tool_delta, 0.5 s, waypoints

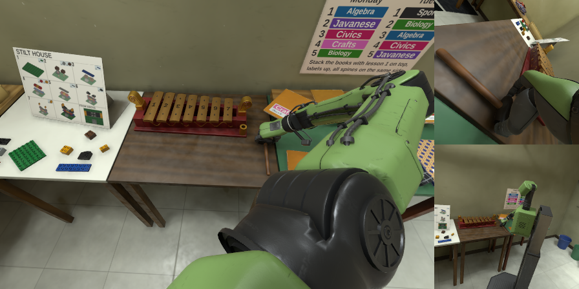R 203 659 521, 1 96 29, -100 0 4, 35, tips 15 11 124, 15 78 126, 6 44 68, -10 41 60. Base. Head -46 53. Camera 680, 0 80 61, 100 0 0

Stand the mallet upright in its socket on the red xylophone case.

R498501494500500500485t500506500i500494499m500500499r500500500 B500500500
